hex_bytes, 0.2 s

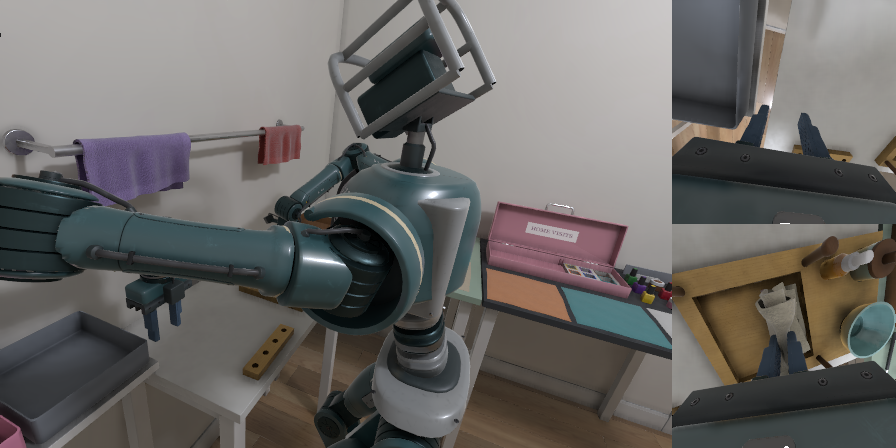R -95 507 946, 4 96 29, 36 -28 89, 11. L -301 469 552, 0 100 1, 38 -1 93, 42. Base. Camera 586, 4 36 93, 99 -10 0

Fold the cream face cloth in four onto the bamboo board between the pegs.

7FF7CC8337E97FB7FDECE8008008008008008009E6800800800
